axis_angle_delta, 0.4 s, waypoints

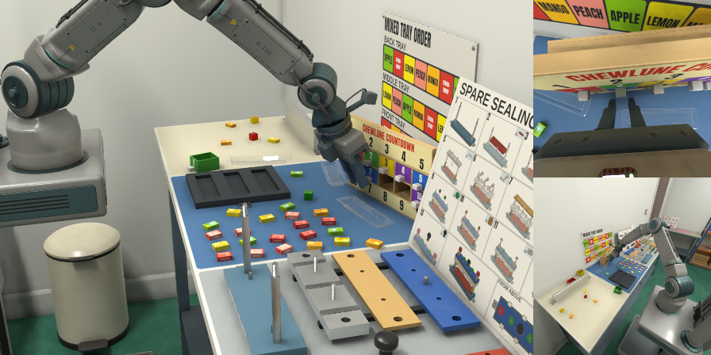R 667 -219 46, 41 10 -91, 25 -97 0, 22. Base. Camera 205 -1472 558, 20 91 -36, 97 -22 -3

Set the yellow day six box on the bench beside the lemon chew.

position: -2.0 2.3 2.2; rotation: 0.03 0.06 -1.00 2.6
base: 0.0 0.0 0.0
